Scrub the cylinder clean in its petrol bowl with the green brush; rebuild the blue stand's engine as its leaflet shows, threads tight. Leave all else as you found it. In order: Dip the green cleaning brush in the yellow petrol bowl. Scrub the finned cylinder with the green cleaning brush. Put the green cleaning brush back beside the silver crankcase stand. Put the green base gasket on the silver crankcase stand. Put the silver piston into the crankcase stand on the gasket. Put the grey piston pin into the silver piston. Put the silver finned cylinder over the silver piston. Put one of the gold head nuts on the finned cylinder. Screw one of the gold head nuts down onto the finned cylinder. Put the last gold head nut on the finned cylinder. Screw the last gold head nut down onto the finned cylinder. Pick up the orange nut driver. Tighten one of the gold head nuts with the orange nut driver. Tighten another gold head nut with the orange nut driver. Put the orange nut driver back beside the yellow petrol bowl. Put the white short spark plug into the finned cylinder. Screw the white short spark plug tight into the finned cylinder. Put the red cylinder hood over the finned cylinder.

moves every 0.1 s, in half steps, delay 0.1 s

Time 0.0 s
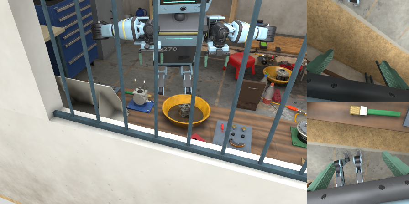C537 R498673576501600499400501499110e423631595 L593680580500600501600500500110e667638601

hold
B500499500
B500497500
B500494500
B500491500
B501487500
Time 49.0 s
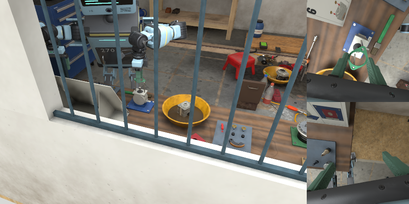C537 R365673560500600500400500499110e303637603 L482670525499600500516500599043e535625581

L500502502
hold
L500502500
hold
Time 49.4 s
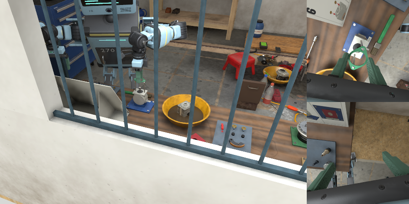C537 R365673560500600500400500499110e303637603 L482670525499600500516500599043e535625581

L500502500
L500504500
hold
hold
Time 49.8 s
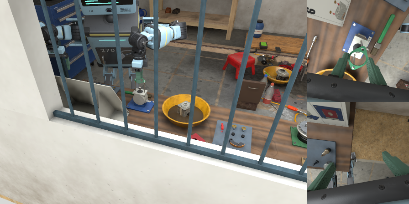C537 R365673560500600500400500499110e303637603 L482671525499600500516500599043e535626581

hold
L500520500
L500540500
L502550500e506514497
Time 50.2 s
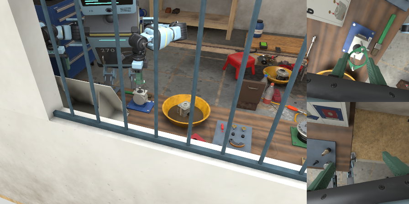C537 R365673560500600500400500499110e303637603 L482675525499600500516500599043e536628581

L500548500
L500546500
L500544500
L500534500
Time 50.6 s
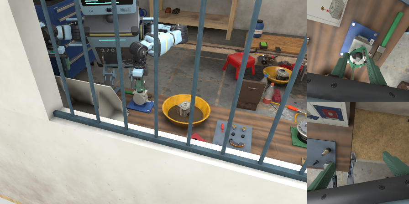C537 R365673560500600500400500499110e303637603 L482684525499600501516500599043e537630580

L500522500
L500510500
hold
hold
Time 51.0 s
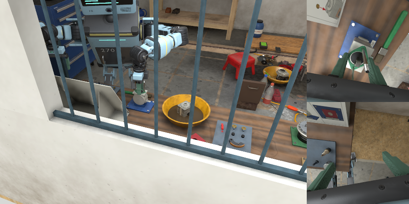C537 R365673560500600500400500499110e303637603 L482688525499600500516500599043e537633580

L500502500500500500510
hold
hold
hold
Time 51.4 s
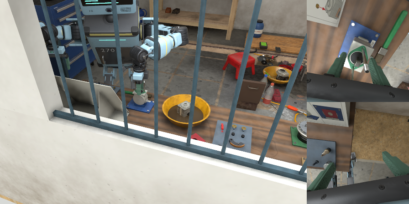C537 R365673560500600500400500499110e303637603 L482688525500600501516500599053e537633580

hold
hold
L500474498
L500444500
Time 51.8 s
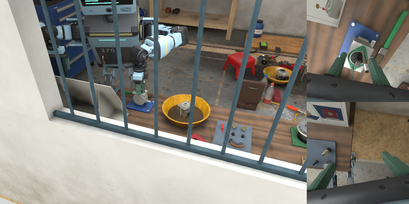C537 R365673560500600500400500499110e303637603 L482687525500600500516500599053e537632580

L498422502
L493422505500506500500e487462506
L472442517500526500500e482468502
L452468534500546500491e482480498
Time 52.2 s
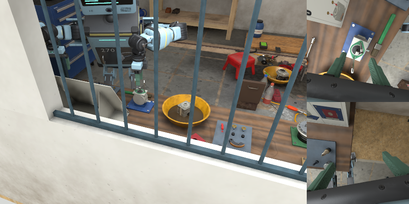C537 R365673560500600500400500499110e303637603 L480671526499600500524500597053e535625581

L437494544500558500500
L433510546500562500500
L431520548500564500500
L431518546500564500500
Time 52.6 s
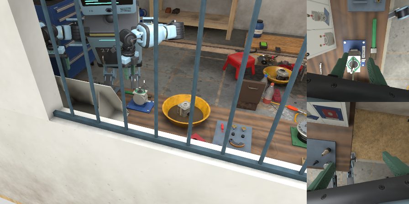C537 R365673560500600500400500499110e303637603 L465672536500600500565500576044e530625579

L431520546500564500500e466506484
L431520548500564500500e462504484
L429520549500564500500e460506485
L429520549500564500500e454508483
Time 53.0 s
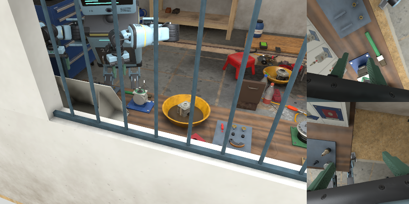C537 R365673560500600500400500499110e303637603 L450676547500600500593500536044e522627575

L429518547500564500500e452512484
L431518546500564500500e450510486
L431520548500564500500
L431518548500562500500
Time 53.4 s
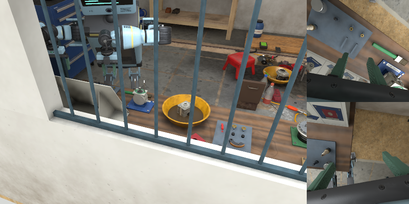C537 R365673560500600500400500499110e303637603 L434681557501600500599500488044e511629572

L431520548500564500500
L429520547500564502500
L431518546500562502500e439508497
L431518548500564500500
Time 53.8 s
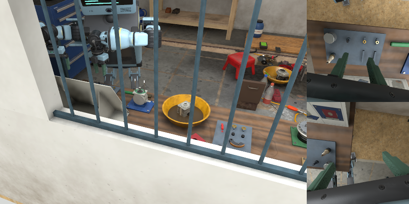C537 R365673560500600500400500499110e303637603 L421684566500600500585500447044e500632570

L431518546498564500500
L433520544500560500500
L446528537500548500500
L463530527500534502500
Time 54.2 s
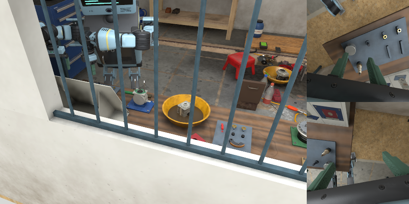C537 R365673560500600500400500499110e303637603 L406689576501600500552500415044e485634570

L482520514500518502500
hold
L500502500
L500502500500500500500
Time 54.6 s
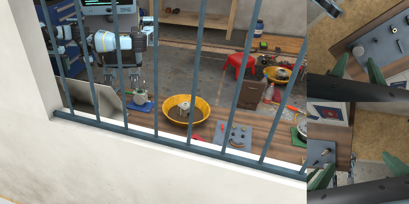C537 R365673560500600500400500499110e303637603 L402692579500600500542500409044e480637570

R499500494 L500500500500498500500
R500500468 L500500500500480500500
R499500440 L502500498500460500500
R500500432 L502500498500446500500e502488502
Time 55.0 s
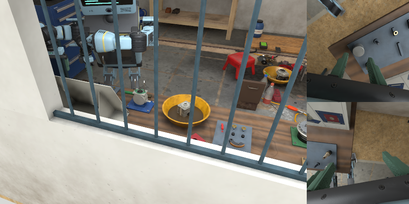C537 R365673553500600500400500499110e306637600 L402692579500600500555500417044e480637570

R501500439 L500500500500438500500
R500500466500500500500 L498500502500434500500
R499502490 L500502500500434500500e502490502
L500500500500432500500
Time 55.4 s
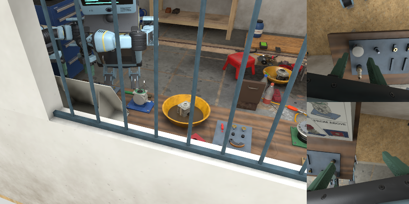C537 R365673545500600500400500499110e309637596 L402693579500600500585500447044e480635571

L500500500502434502500
L500500500500434502500e502486504
L500500500500436500500
L500500502500450500500
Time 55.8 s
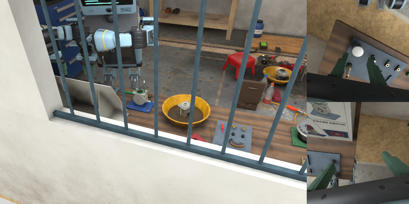C537 R365673545500600500400500499110e309637596 L403693578500600500600500495044e480633571

L500500500500464500500
L500502500500482500500
hold
L500500500
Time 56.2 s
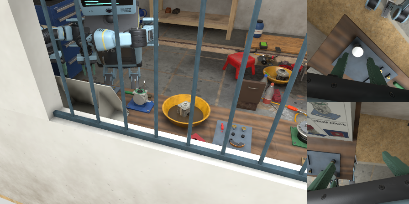C537 R365673545500600500400500499110e309637596 L402693579500600500598500517044e480632572

hold
L500500500500502500500
L500500500500518500500
L500500500500536500500
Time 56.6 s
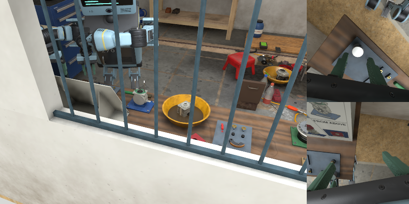C537 R365673545500600500400500499110e309637596 L402693579500600500599500511044e480632572

L500500498500550500500
L500500498500558500500e502506498
L500500500500560500500
L500502500500560500500
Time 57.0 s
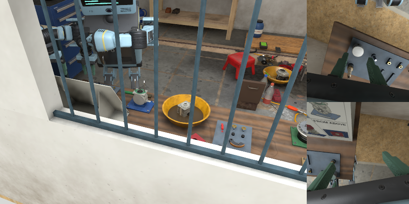C537 R365673545500600500400500499110e309637596 L402693578500600500597500476044e480633571

L502502500500560500500
L500500500500558500500
L500500500500546498500e500502500
L500500500500532498500
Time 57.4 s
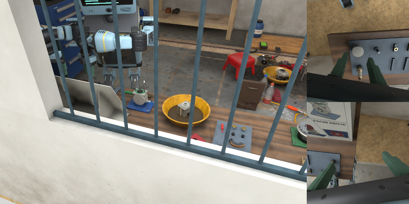C537 R365673545500600500400500499110e309637596 L403693578500600500575500434044e480636571

L500500500500518500500
hold
hold
hold
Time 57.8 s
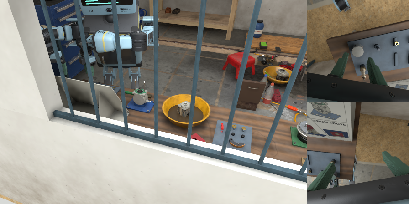C537 R365673545500600500400500499110e309637596 L403693578500600500570500428044e480636570

L500524500500502500500
L500546500
L500548500498502500500
L498540500
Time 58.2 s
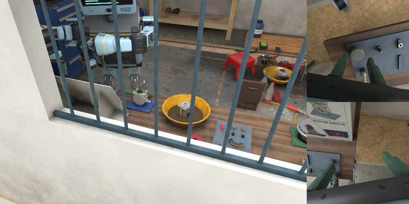C537 R365673545500600500400500499110e309637596 L403700578500600500569500427044e480640570

L500536500
L500530500e496508500
L500516500e498502500
hold
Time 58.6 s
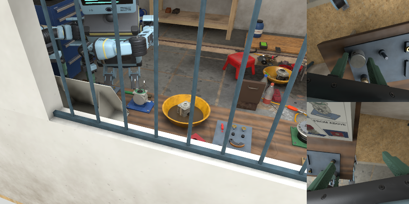C537 R365673545500600500400500499110e309636596 L402706578500600499569500427044e479643570

hold
hold
hold
L500502500502500500460
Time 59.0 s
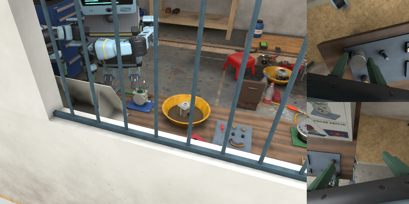C537 R365673545500600500400500499110e309637596 L402706579500600500569500427044e480643570

L500502500502500500460
L500500500500500500463
hold
hold
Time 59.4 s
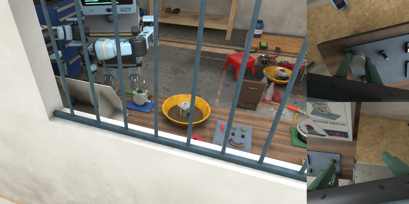C537 R365673545500600500400500499110e309637596 L402707579500600500569500427032e480643570

hold
hold
hold
L504480498
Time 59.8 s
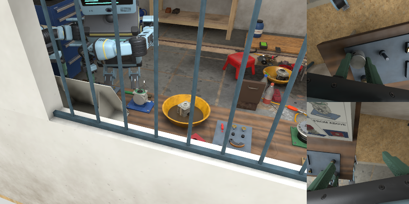C537 R365673545500600500400500499110e309637596 L402707579500600500569500427032e480643570

L511458493500502500500
L528442481500506500500
L543432471500508500500
L558424461500508498500e560460499
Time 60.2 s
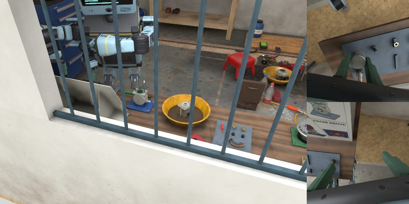C537 R365673545500600500400500499110e309637596 L408695575499600500566500425032e486638569

L565416454500510498500e565456502
L571420451500510500500e569466504
L579430448500510500500e573476505
L588442441500510500500e575484507
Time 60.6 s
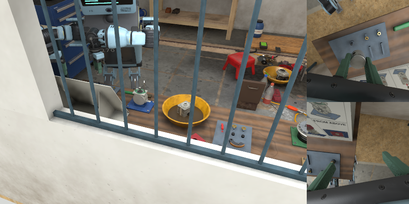C537 R365673545500600500400500499110e309637596 L421679566499600500561500421032e497631570

L589456437500510498500e576488511
L593466435500510498500
L595472434500510500500
L597476434500510500500
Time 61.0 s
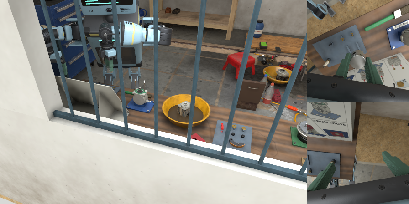C537 R365673545500600500400500499110e309637596 L444669550499600500554501416032e518629573

L599478434500508498500
L597478434498508498500e550496518
L595476434498510500500e545480523
L595476434500510500500e537480522
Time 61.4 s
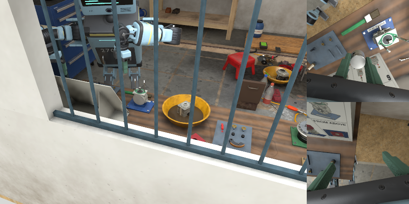C537 R365673545500600500400500499110e309637596 L463665538499600500549500413032e527630576

L591478437500510500500e526488515
L569498452
L545514469498504498500
L522514485
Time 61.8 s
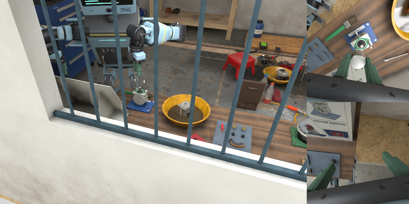C537 R365673545500600500400500499110e309637596 L481663525499600500543500410032e534629579

L505504495
hold
hold
L498524500502500500500
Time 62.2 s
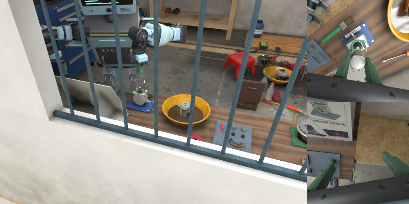C537 R365673545500600500400500499110e309637596 L482664525499600499543500410032e534629579

L496548500
L498558500502500498500
L500552500
L500542500e506514499
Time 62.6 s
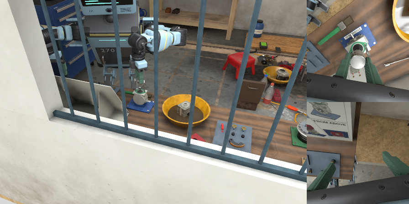C537 R365673545500600500400500499110e309637596 L482675525500600501542500409032e536635578

L500532500
L500526500
L500526500
L500514500
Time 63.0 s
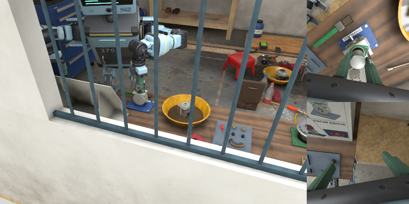C537 R365673545500600500400500499110e309637596 L482681525500600501543500410032e536636579

hold
hold
L500508500
L500514500
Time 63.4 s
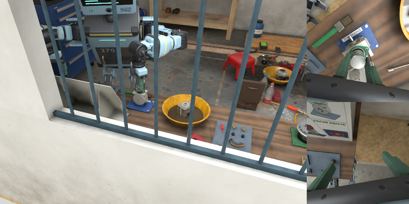C537 R365673545500600500400500499110e309637596 L482683525500600501543500409032e537638578

L500510500
hold
hold
L500502500500500500510
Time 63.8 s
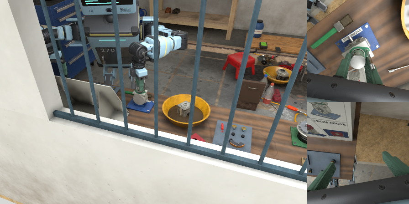C537 R365673545500600500400500499110e309637596 L482683525500600501543500410032e537638578

hold
hold
hold
L500500500
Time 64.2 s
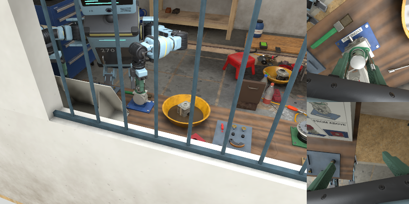C537 R365673545500600500400500499110e309637596 L482684525500600501543500409042e537638578

hold
hold
L500472500
L500442500500502500500
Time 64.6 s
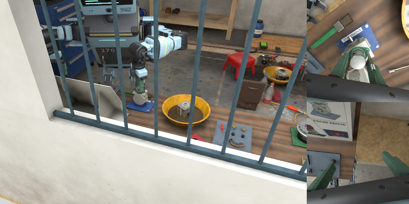C537 R365673545500600500400500499110e309637596 L482682525500600501543500410042e537637578

L495428505500508500500e486460502
L487430512502518498480
L476450521503538494500
L465474528503556490500e473470497
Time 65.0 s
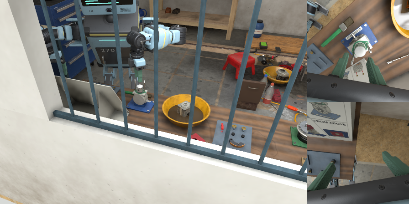C537 R365673545500600500400500499110e309637596 L480668526502600501533500406042e534631579

L460484533501564488500e474466499
L460486533499564488500e476474499
L461494531499564488500e477484497
L459498529497564488500
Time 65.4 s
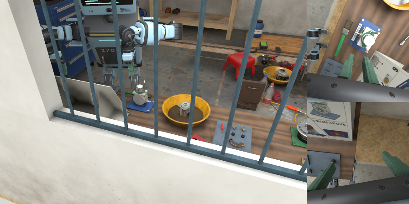C537 R365673545500600500400500499110e309637596 L471665533511599498485500401022e529625578

L459504529497564490500
L459510529495564491500
L461516527493562491500
L459518527493564491500e485498496
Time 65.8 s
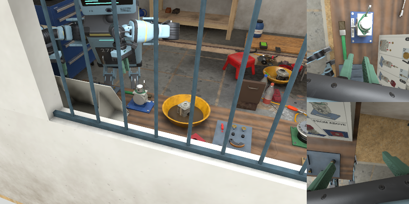C537 R365673545500600500400500499110e309637596 L461667540516598487435500424022e524625576

L459520525491564493500
L457522525489564495500
L457524527489564495500
L457522527489564495500
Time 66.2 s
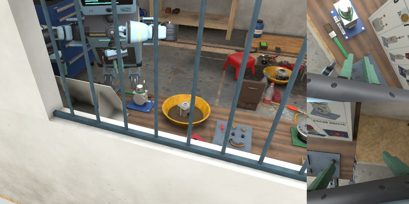C537 R365673545500600500400500499110e309637596 L453671545512596474409500458022e523625576

L455522527490564497500e496508496
L455522527488562499500e502508498
L453522528488564501500e504516496
L453522528488564503500e504520496
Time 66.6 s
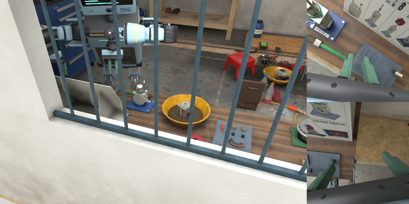C537 R365673545500600500400500499110e309637596 L442677552496593463401500512022e522628574

L453524530488564503500
L453524532488564503500
L451522532491564505500
L452522534491564507500
